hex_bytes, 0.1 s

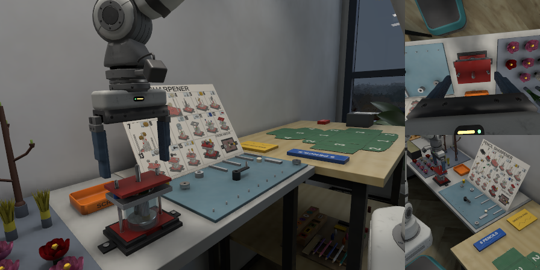R -118 116 394, -1 100 0, -71 0 -70, 102. Camera 245, -1 19 98, 100 5 0

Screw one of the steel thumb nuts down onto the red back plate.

7C87917AB7FE7FE6F7128
